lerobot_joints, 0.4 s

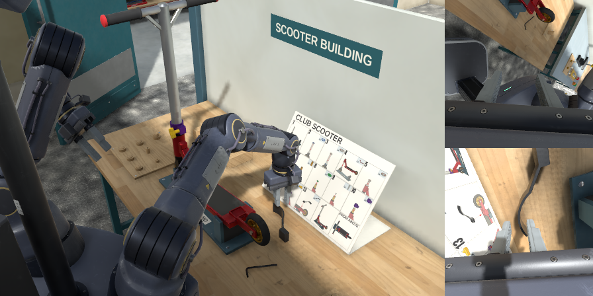R joints -8 85 -45 42 29 59 -61, 657 -233 791, 0 0 -100, -74 67 0, 24. L joints -52 45 -98 122 -123 -96 -68, 328 175 1080, 0 -71 -71, 0 -71 71, 54. Torso joints 580. Base. Camera -408 -602 1723, 74 40 -54, 45 -89 -5
{"right_j1.pos": -7.6, "right_j2.pos": 84.9, "right_j3.pos": -44.6, "right_j4.pos": 42.2, "right_j5.pos": 28.7, "right_j6.pos": 59.3, "right_j7.pos": -61.4, "right_grip.pos": 22, "left_j1.pos": -51.7, "left_j2.pos": 45.4, "left_j3.pos": -97.9, "left_j4.pos": 122.1, "left_j5.pos": -123.1, "left_j6.pos": -96.1, "left_j7.pos": -67.8, "left_grip.pos": 49, "t1.pos": 580.1, "forward.pos": 0.0, "left.pos": 0.0, "turn_left.pos": 0.0}

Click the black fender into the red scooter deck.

{"right_j1.pos": -5.1, "right_j2.pos": 89.0, "right_j3.pos": -43.7, "right_j4.pos": 38.6, "right_j5.pos": 28.5, "right_j6.pos": 57.6, "right_j7.pos": -60.6, "right_grip.pos": 22, "left_j1.pos": -51.7, "left_j2.pos": 45.4, "left_j3.pos": -97.9, "left_j4.pos": 122.1, "left_j5.pos": -123.1, "left_j6.pos": -96.1, "left_j7.pos": -67.9, "left_grip.pos": 49, "t1.pos": 580.1, "forward.pos": 0.0, "left.pos": 0.2, "turn_left.pos": 0.0}
